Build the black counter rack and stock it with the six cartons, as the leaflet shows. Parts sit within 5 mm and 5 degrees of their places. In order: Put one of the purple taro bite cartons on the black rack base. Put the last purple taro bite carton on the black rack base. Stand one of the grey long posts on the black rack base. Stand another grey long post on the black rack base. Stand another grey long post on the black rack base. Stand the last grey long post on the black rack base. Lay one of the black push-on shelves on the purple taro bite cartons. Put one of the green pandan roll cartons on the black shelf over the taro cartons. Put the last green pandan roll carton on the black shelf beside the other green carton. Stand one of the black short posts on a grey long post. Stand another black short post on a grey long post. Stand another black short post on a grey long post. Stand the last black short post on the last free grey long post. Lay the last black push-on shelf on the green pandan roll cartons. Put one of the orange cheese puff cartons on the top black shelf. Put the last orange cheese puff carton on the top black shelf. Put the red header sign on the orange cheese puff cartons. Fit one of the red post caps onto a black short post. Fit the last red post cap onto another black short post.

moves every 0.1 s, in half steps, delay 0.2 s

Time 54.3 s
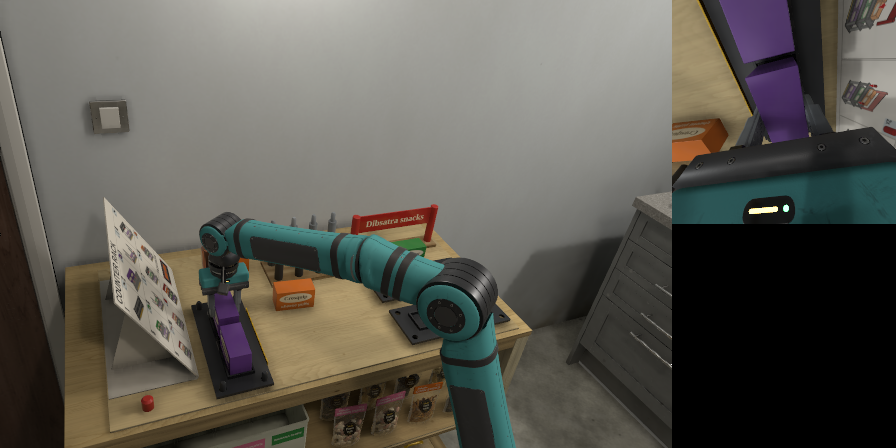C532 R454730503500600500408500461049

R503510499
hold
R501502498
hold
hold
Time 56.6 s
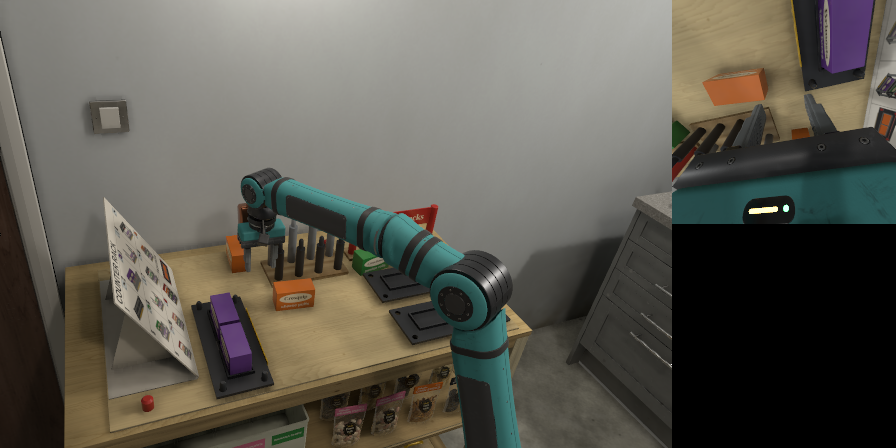C532 R474711531500600499408500461055

R582466604502500501495
R581466606
R581466606
R583466605501500498500
R583464605501500498496
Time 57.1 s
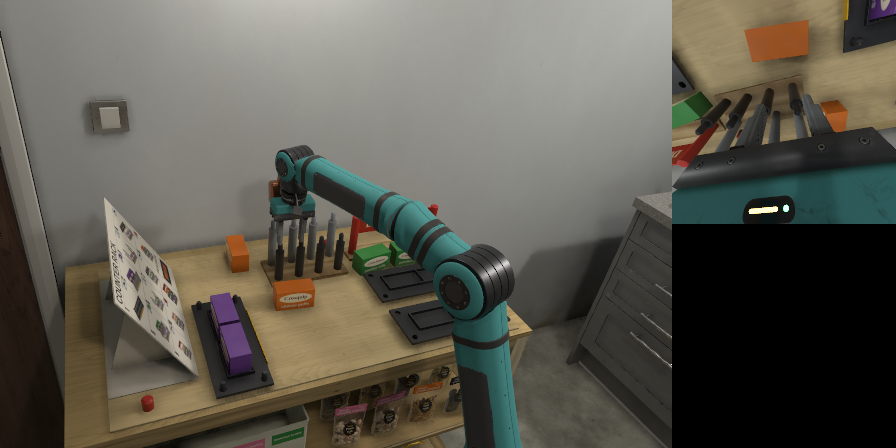C532 R493704557499600500408499461050

R583466605
R580466604
R576468598
R569474588
R552492566
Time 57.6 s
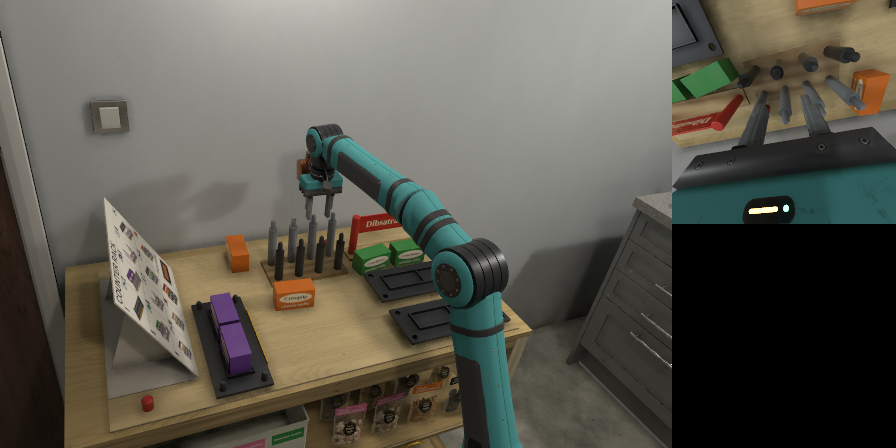C532 R510697580500600500408500461046

R536510544500500500497
R520518519500500500497
R509516508
R504508500
hold
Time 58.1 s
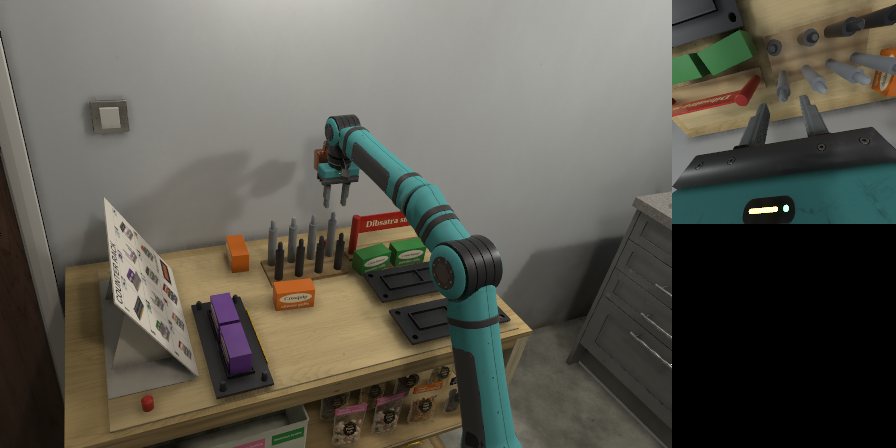C532 R519697591500600499408499461043

hold
R501498498
hold
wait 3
R500516500
R500536500
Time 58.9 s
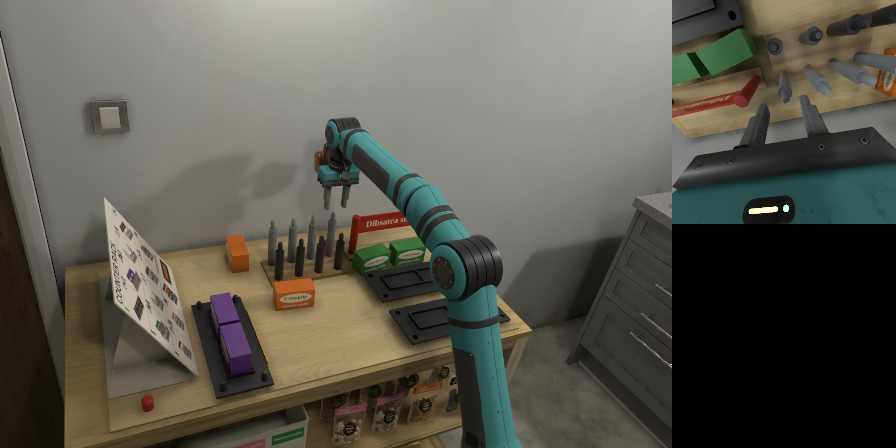C532 R519698591500600499408500461043

R500552500
R501558498
R501558498
R503556499
R503546499
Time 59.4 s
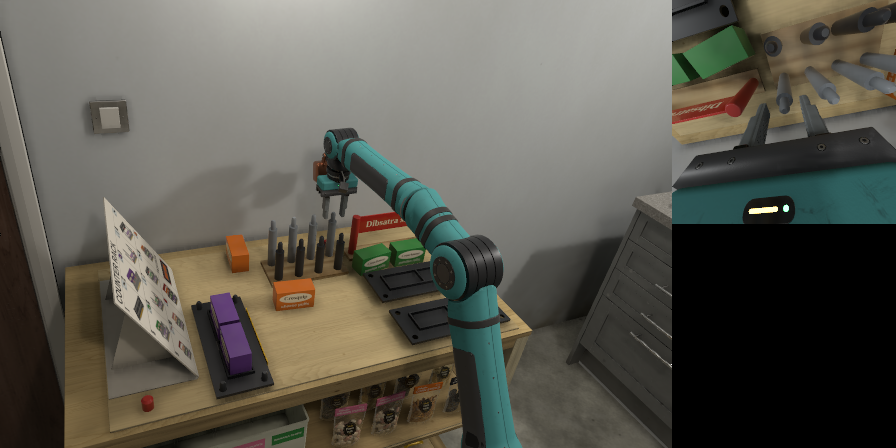C532 R519708592500600499408500461043

R503534499
R501520498
R501512498
R503506499
hold
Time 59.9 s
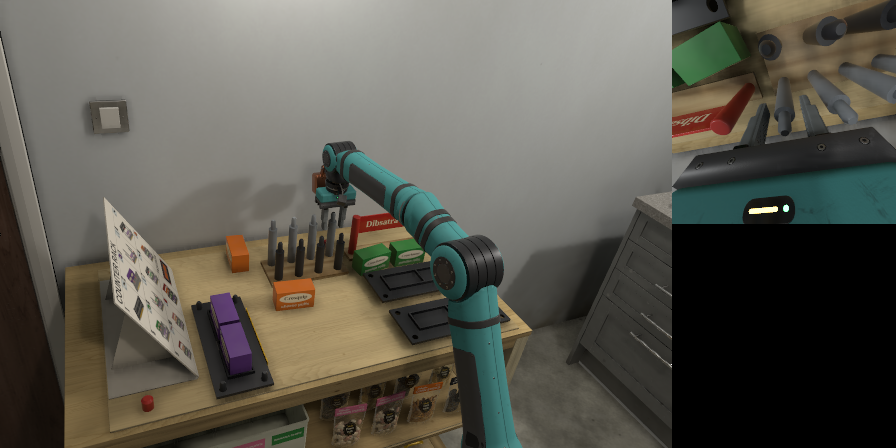C532 R518717592500600499408500461043

hold
hold
R501496498502500501475
hold
hold
R503498499500500500500
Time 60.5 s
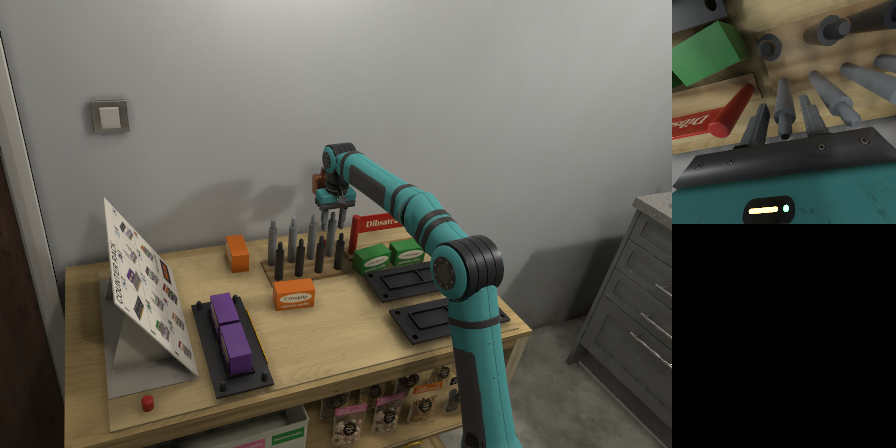C532 R519717592500600500408500461028

R503494499
R503474499500500500493
R503448499
R503418499
R501394498
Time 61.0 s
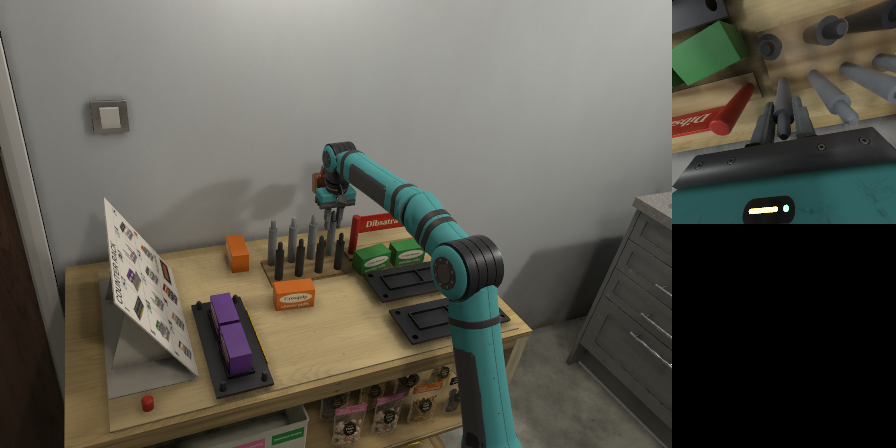C532 R519714592500600500408500461024

R502378496
R499370491
R494372473
R484384452
R471414420
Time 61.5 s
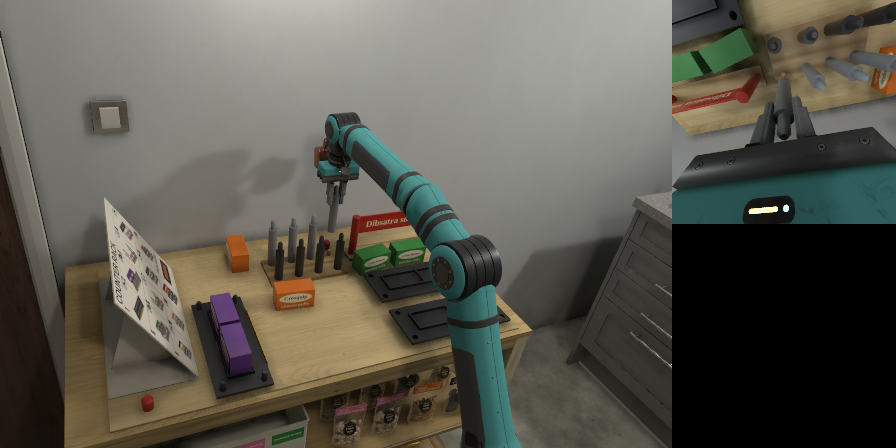C532 R518689590500600500408500461024

R460448396
R454480378
R452498373
R452508373
R451512375
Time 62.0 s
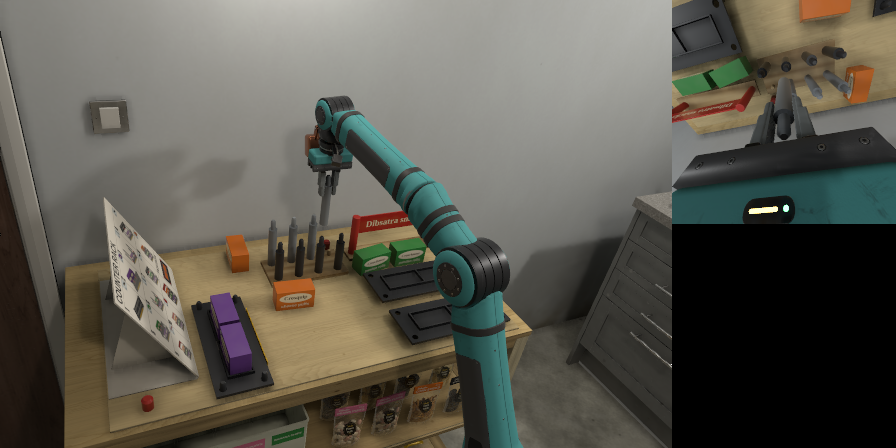C532 R509679569500600500408500461024

R451512375
R452510373
R454510374
R454510374
R451510375
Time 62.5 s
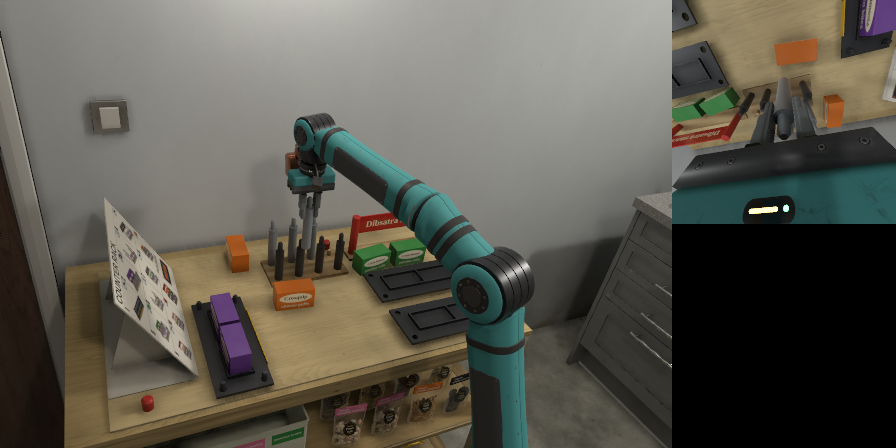C532 R499681545500600500408500461024

R452510373
R452510373
R452510373
R452510373
R452510373
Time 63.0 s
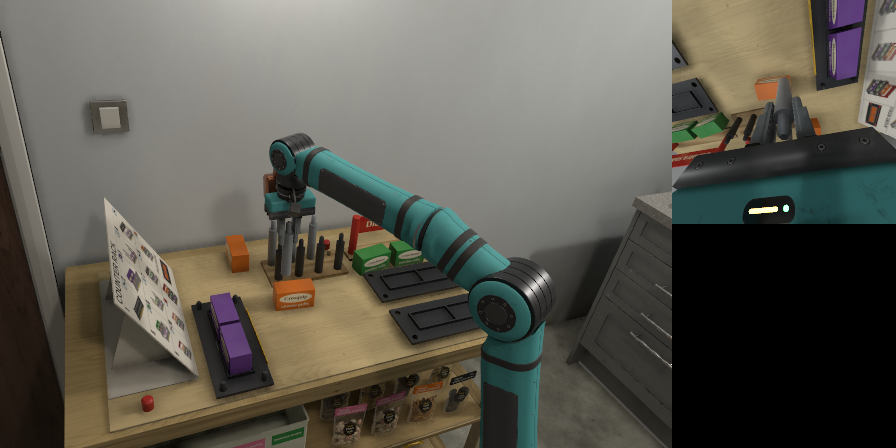C532 R488684518500600501408500461024

R451512375
R451510375
R451512375
R452510373
R452510373
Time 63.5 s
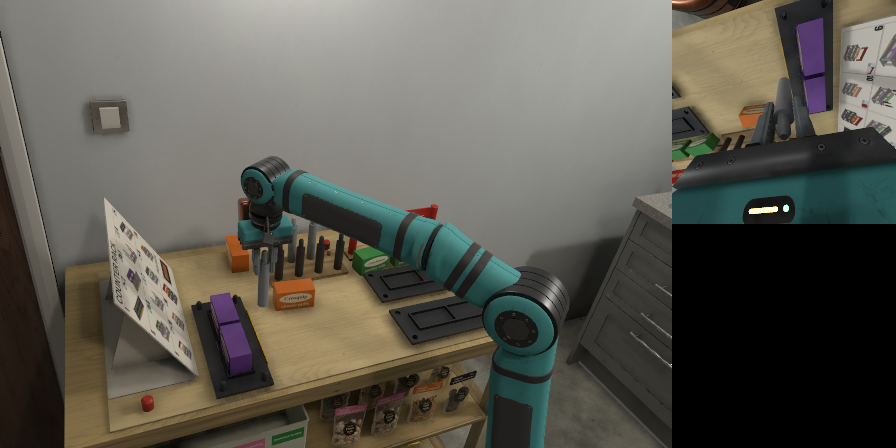C532 R476688488500600501408500461024

R454512374
R454526378
R457542388
R466566412
R477578438
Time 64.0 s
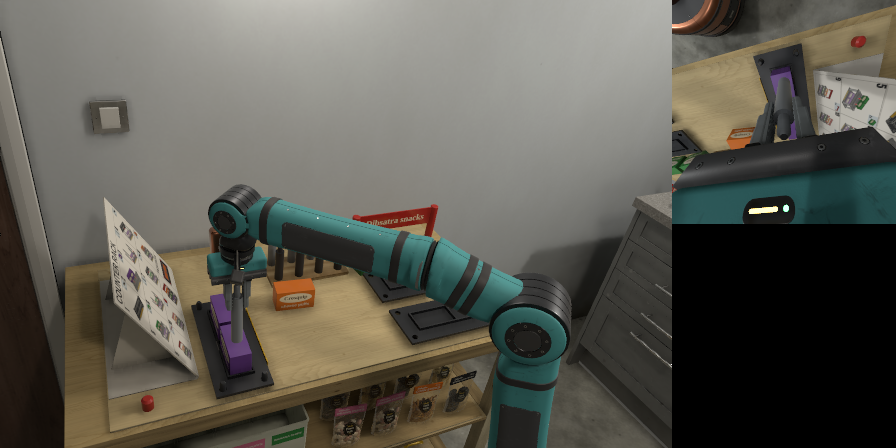C532 R467692464500600501408500461024

R489574465
R497556481
R499536491
R502522496
R501510498
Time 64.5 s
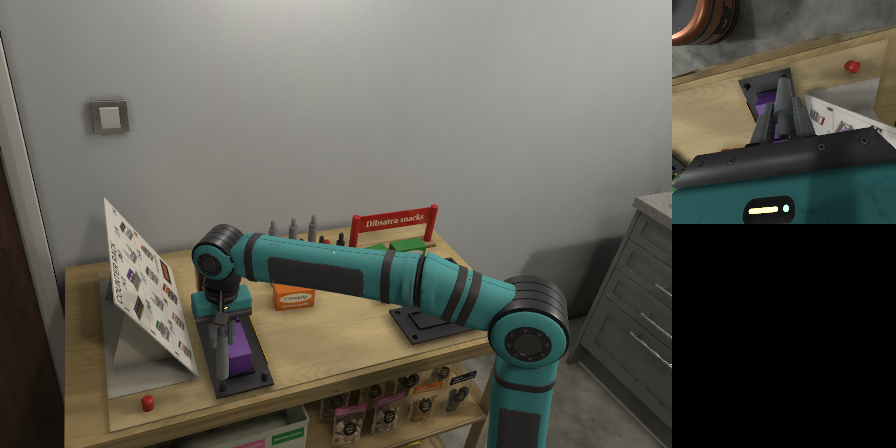C532 R462707453500600500408500461024

hold
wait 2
R503498499
R504502500
R504506502
R504510502
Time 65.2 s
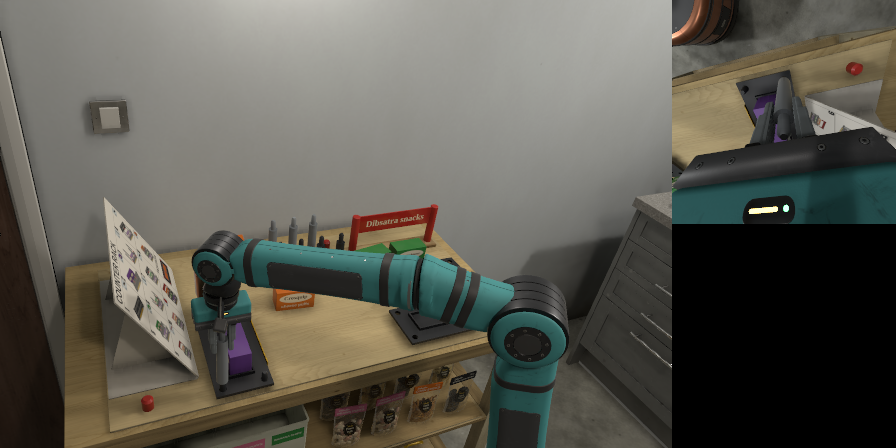C532 R462709453500600500408500461024

R503512499
R501512498
R501510498
R503510499
R503510499
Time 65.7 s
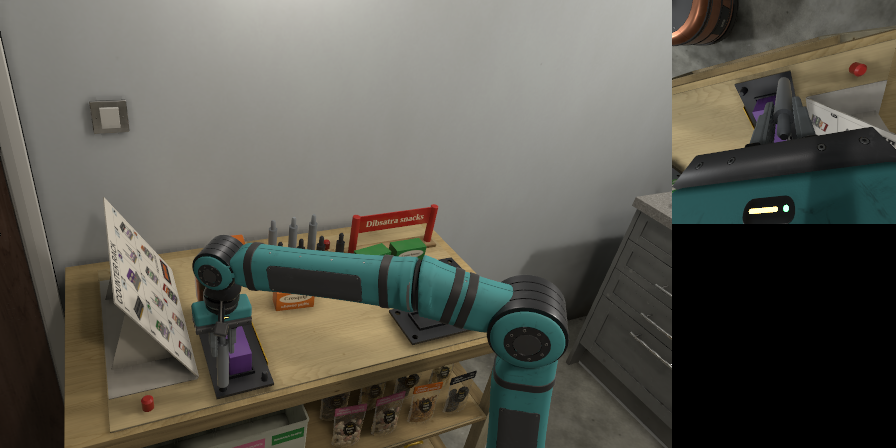C532 R462712453500600500408500461024

R503512499
R503512499
R503512499
R503510497
R503510497
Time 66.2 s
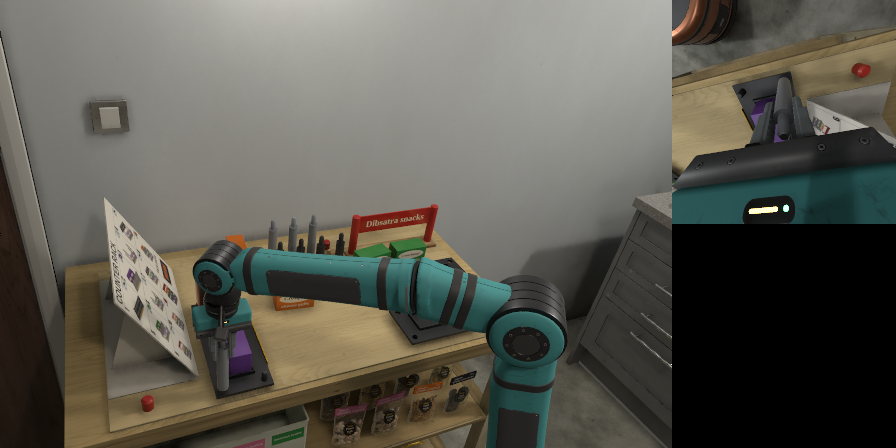C532 R462715453500600500408500461024

R503510499
R503506499
hold
hold
R503498499498500499515
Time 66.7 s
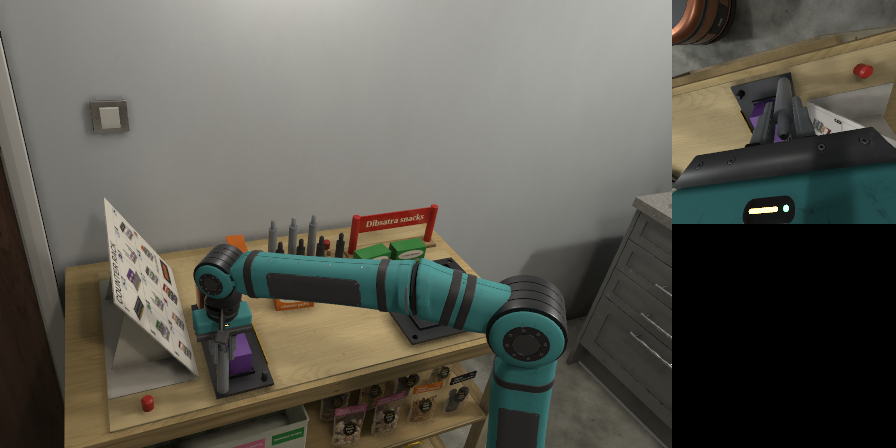C532 R462717453499600500408499461024

R503490499
R503468499
R503442497
R503422499
R503416508
R507434544
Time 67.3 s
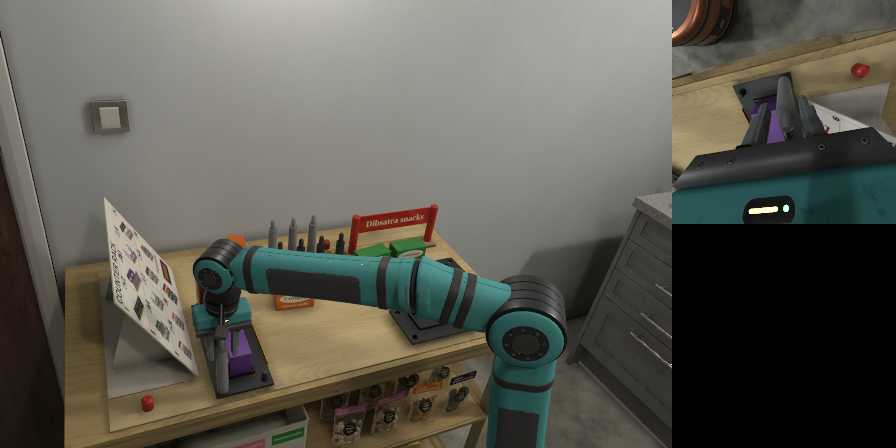C532 R462713453500600499408499461039

R510458583
R516480616
R517490627
R520494632
R519494634503500499500
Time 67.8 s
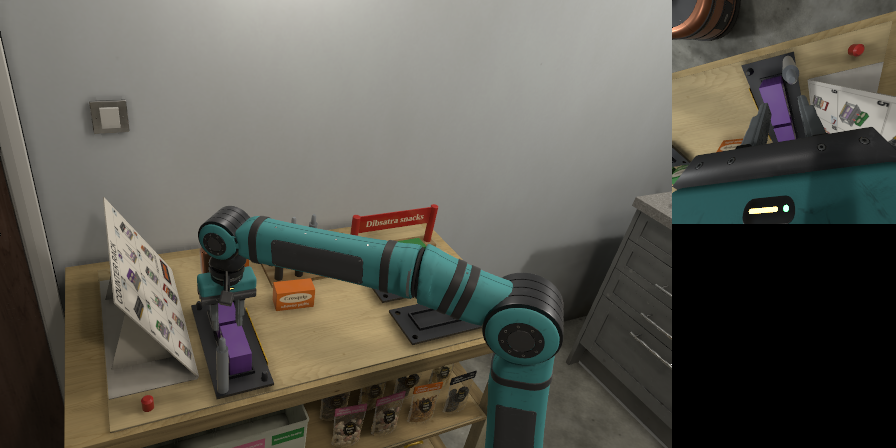C532 R463701465500600499408499461039

R519494634
R519494634502500501503
R519496634
R519496634
R519496634
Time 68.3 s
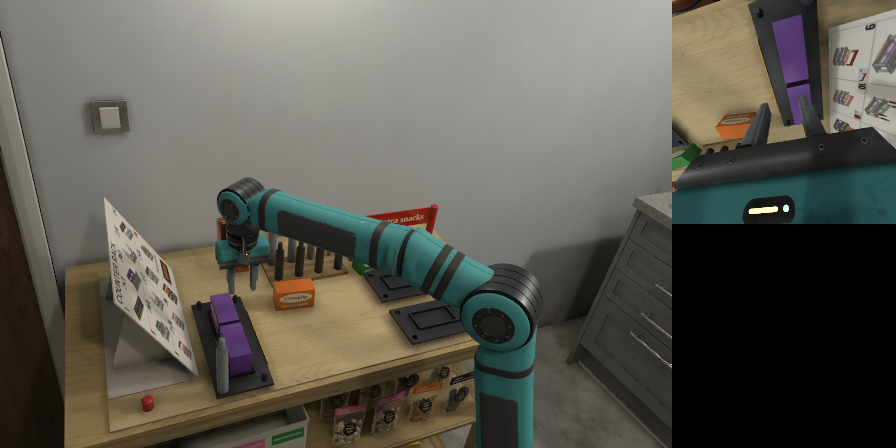C532 R467700497500600499408499461042

R517494633
R519494634
R519494634
R519494634
R519494634
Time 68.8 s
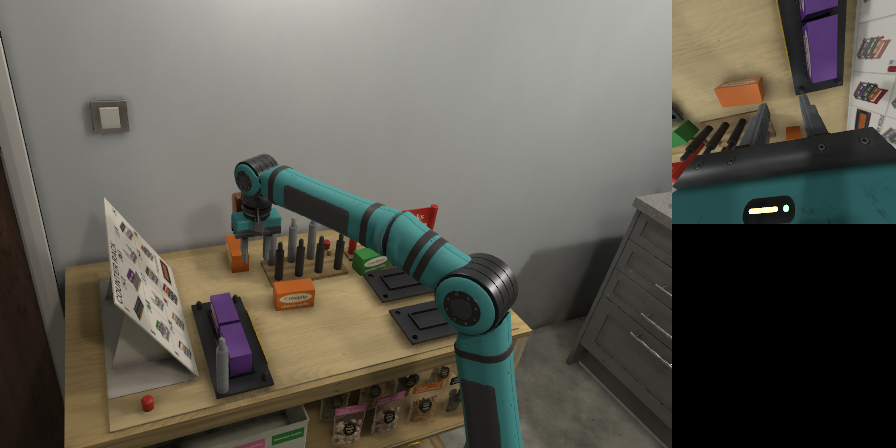C532 R471699526499600499408499461042

R518496636
R517496633
R516496624
R516494611503500499503
R515494587
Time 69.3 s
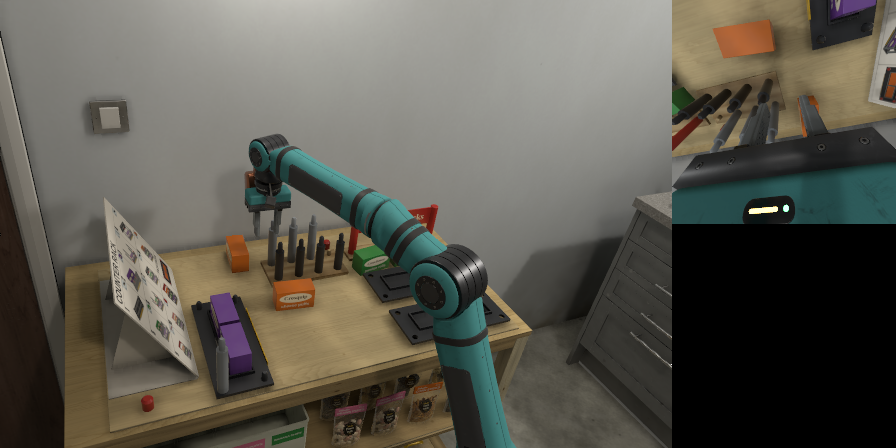C532 R474699556499600499408499461042

R510494563
R508496538500500500500
R505496524
hold
hold
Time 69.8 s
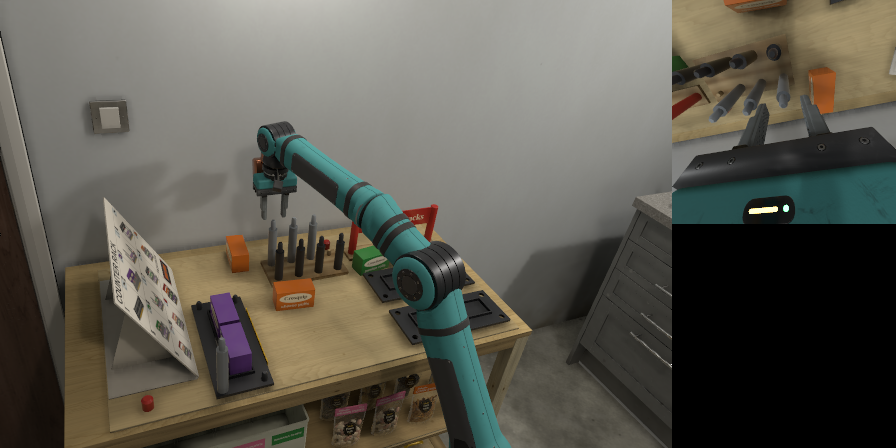C532 R476698572500600500408500461045

hold
R502516501
R502536501
R502554501
R503558499
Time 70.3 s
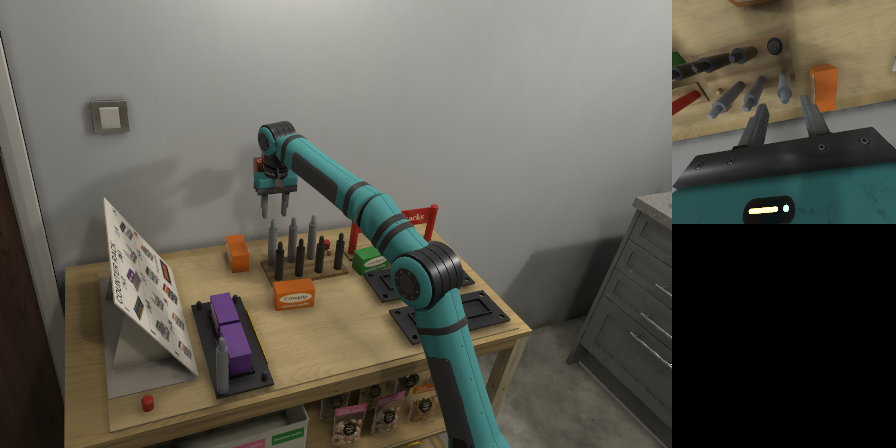C532 R476700573500600500408500461045

R503556499
R503554499
R503544499
R503534499
R503520499
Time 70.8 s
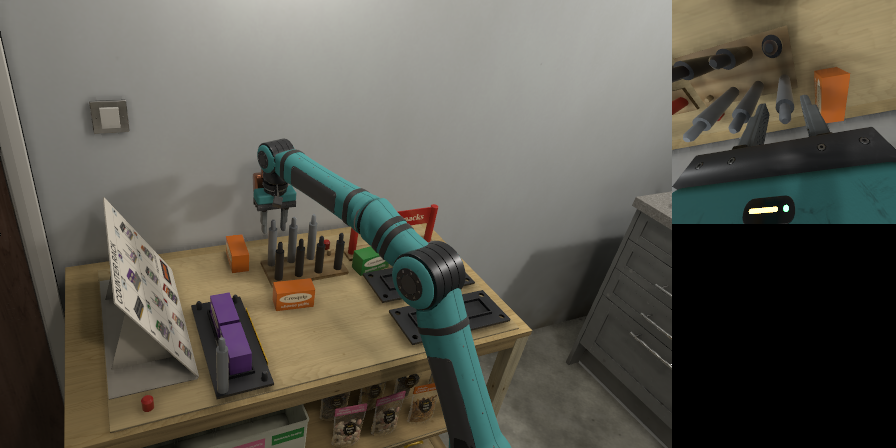C532 R476714573500600500408500461045

R501512498
R501506498
hold
hold
hold
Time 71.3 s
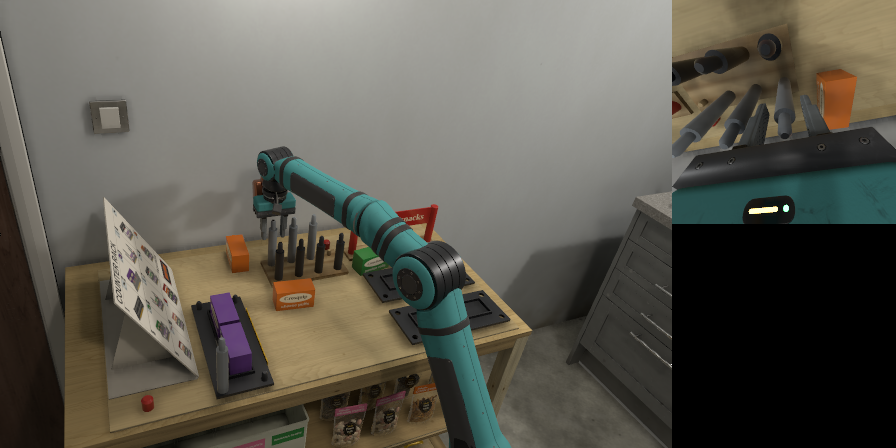C532 R476717573500600500408500461045

R503496499500500500473
hold
hold
hold
R503492499
R503474499500500500493
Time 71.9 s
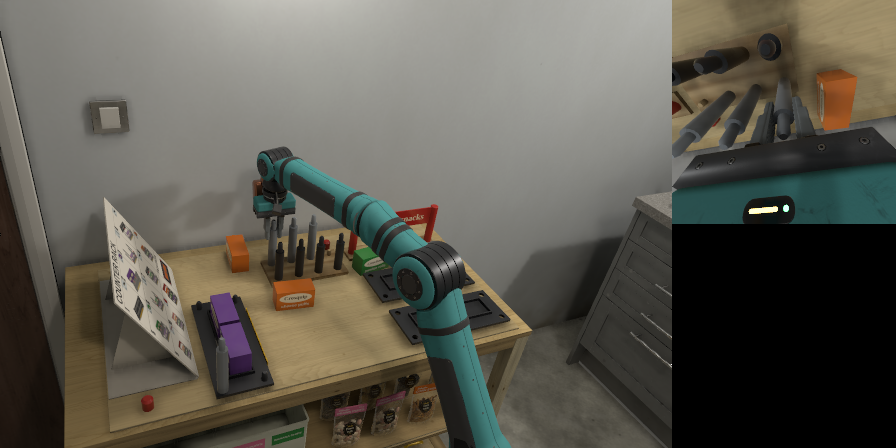C532 R476717573500600500408500461024

R501452494
R488440477
R469440454
R449460426
R434480405
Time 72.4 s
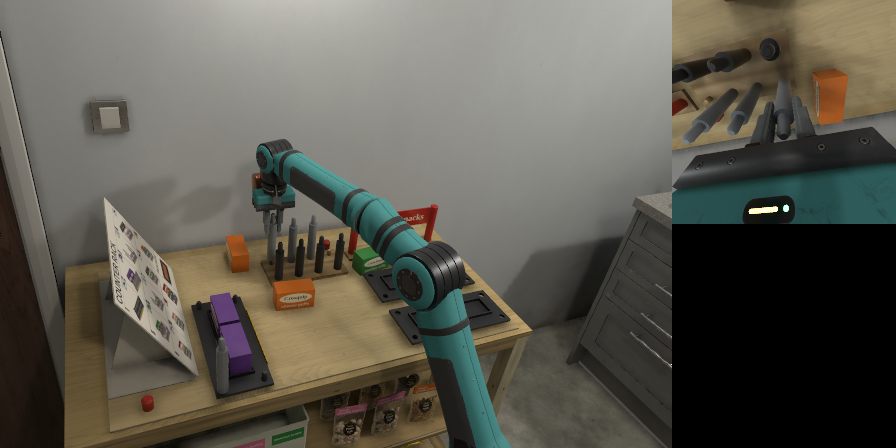C532 R474709570500600500408500461024

R425496392
R422502388
R422502388
R422502388
R420502387
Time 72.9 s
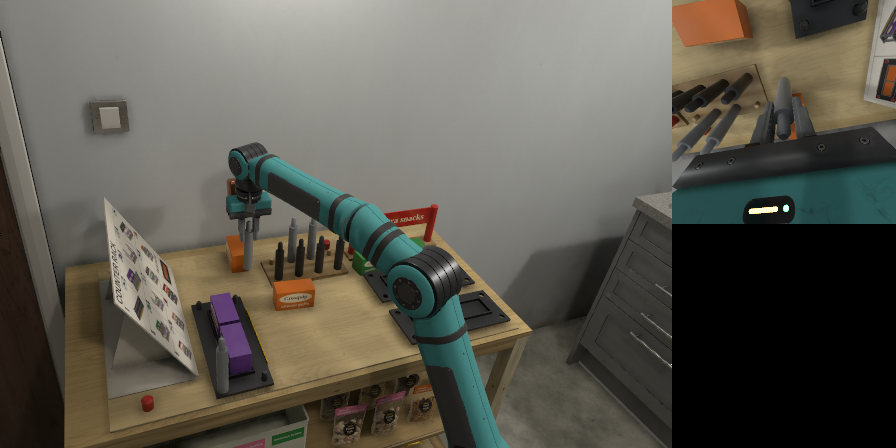C532 R458708548501600500408501461024

R422502388
R427502395
R433502406
R449500426
R463500445
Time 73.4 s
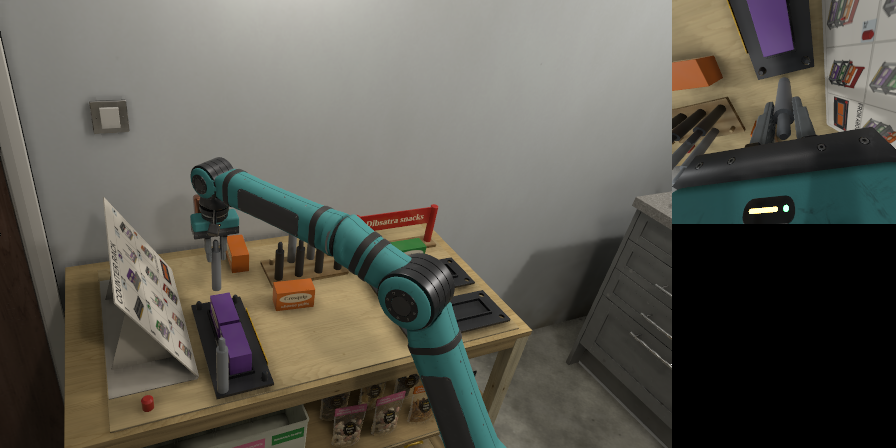C532 R442708527501600500408501461024

R478498465
R488498477
R494496489
hold
hold
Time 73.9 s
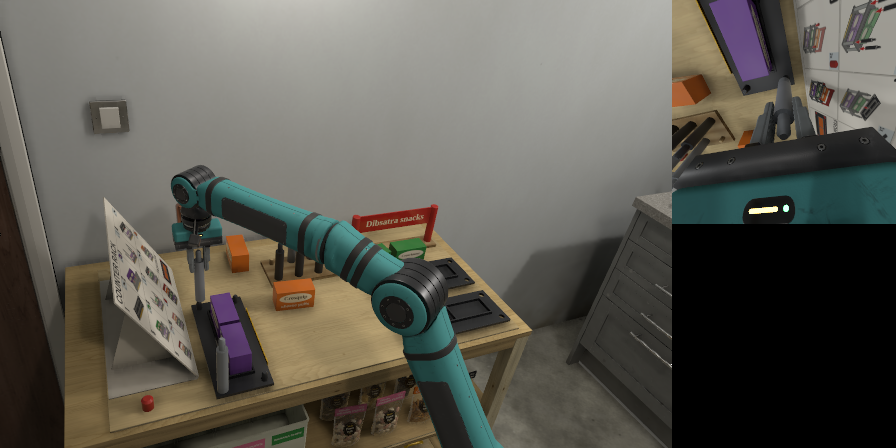C532 R435709518500600500408500461024

hold
R503498499
R501502498
R501506498
R501510498501500503500
R501510498
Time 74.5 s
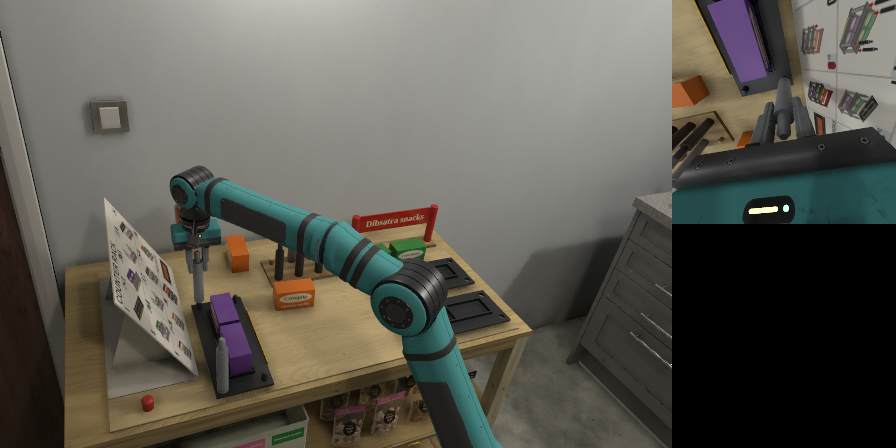C532 R435710517500600500408500461024

R503510499
R503510499
R503510499
R503510499
R501512498
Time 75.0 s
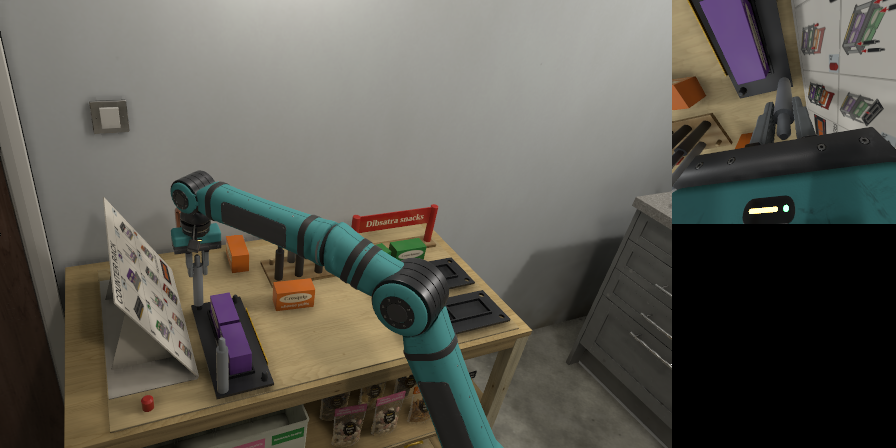C532 R435712518499600500408499461024

R501512498
R502512496
R503510497
R503510499
R503508499
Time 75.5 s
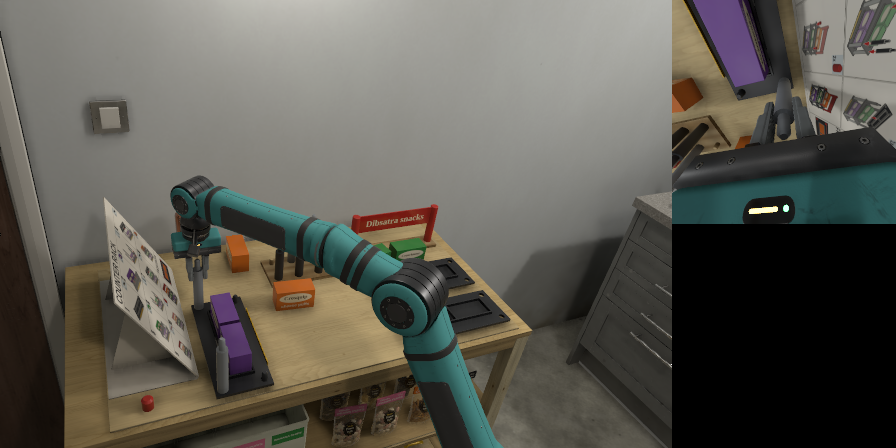C532 R434716517500600500408500461024

hold
hold
R501498498500500500515
R501492498
R503470499
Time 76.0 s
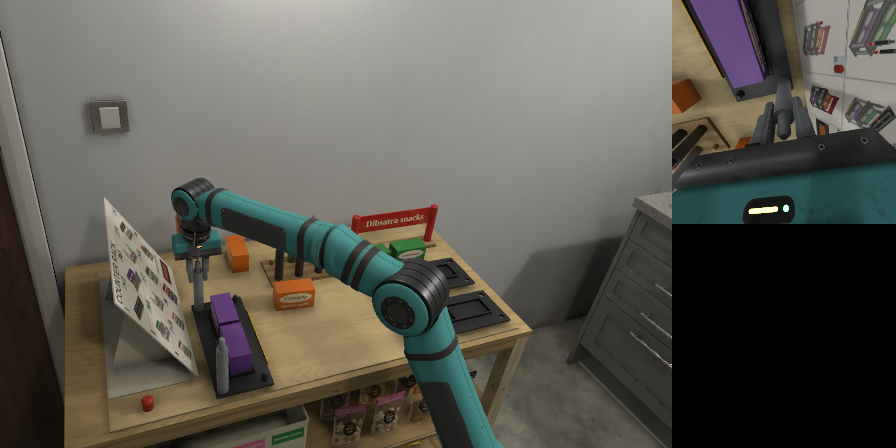C532 R435717517499600500408499461024

R503444497
R503424499500500500500
R504416500
R513416510
R527420524
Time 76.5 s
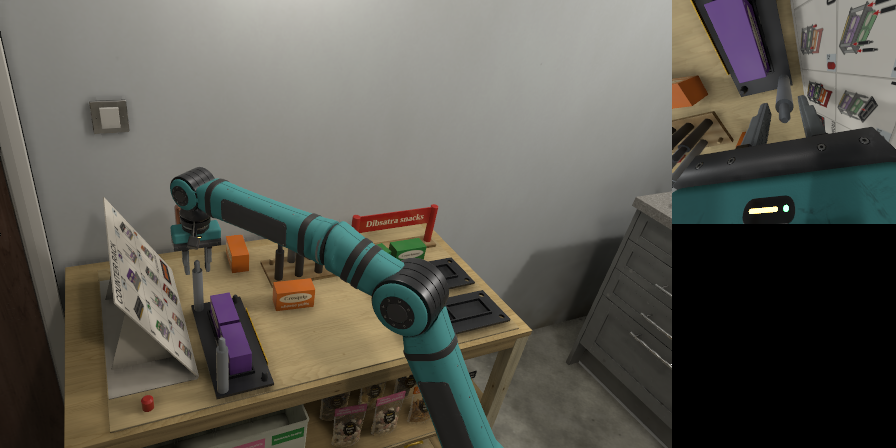C532 R434708517499600500408499461039

R548444551
R569472573
R584494588
R589500592500500500503
R589500592
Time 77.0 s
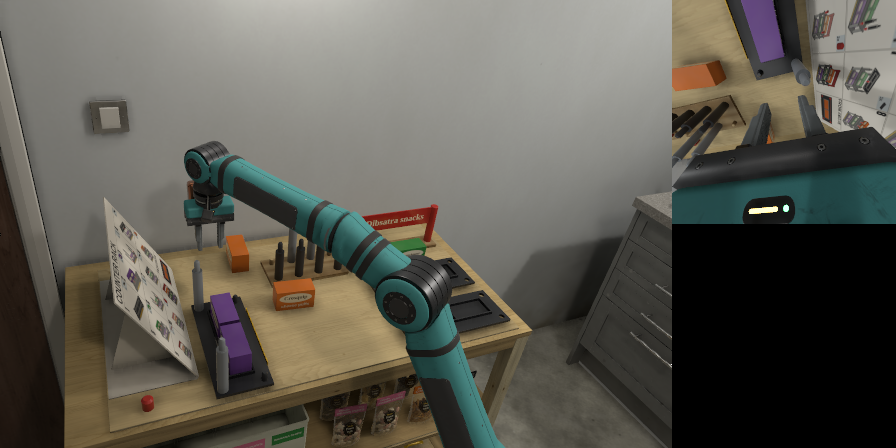C532 R445696529499600500408499461039

R588500594
R588500594
R588500594
R589500592
R589500592
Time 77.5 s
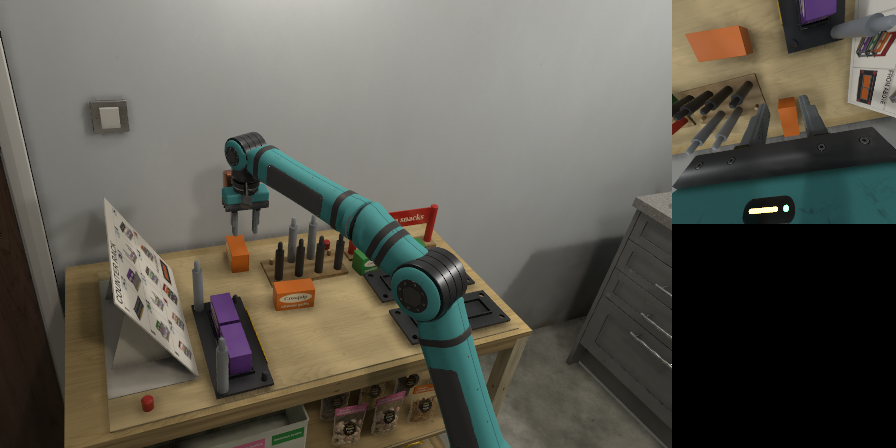C532 R463697550499600500408499461042

R589500592
R587500592501500498503
R581500585
R571500574
R554500556
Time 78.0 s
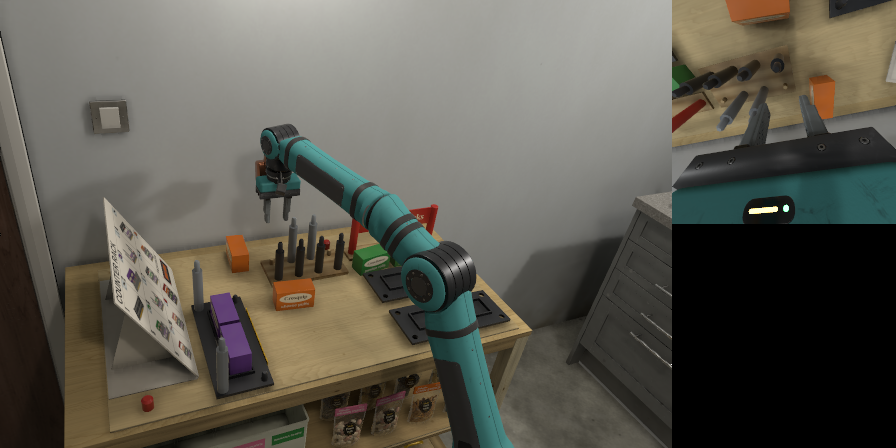C532 R482698570500600500408500461042

R540498539500500500503
R527498524
R518498514
hold
R506496502
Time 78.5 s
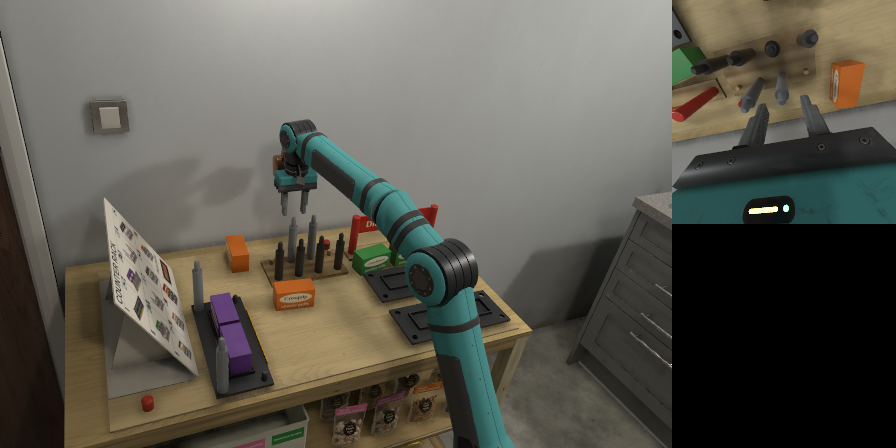C532 R490698578500600499408500461045

hold
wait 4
R503516499
R503536499
R503552499
R502558501
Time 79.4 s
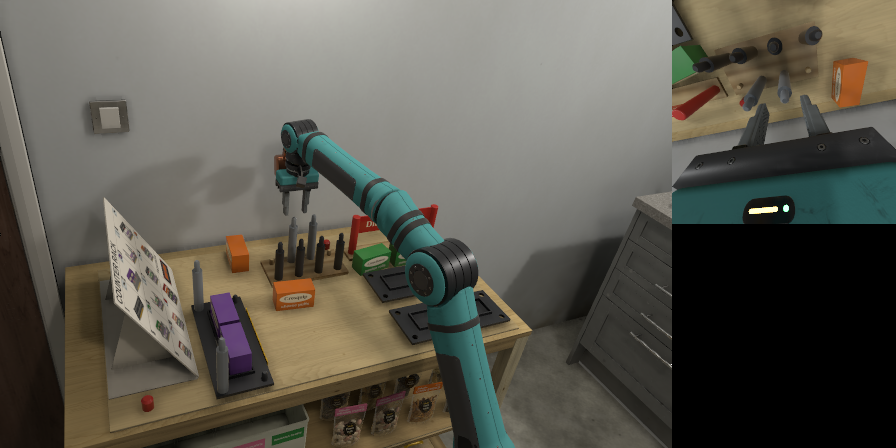C532 R490699579500600500408500461045

R503558499
R503556499
R501544498
R501534498
R501522498
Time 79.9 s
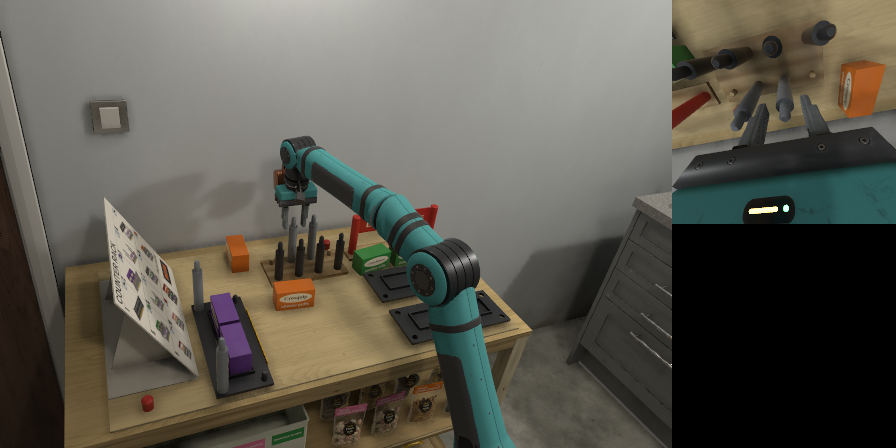C532 R490713579500600499408500461045

R503514499
hold
hold
hold
R503498499500500500473
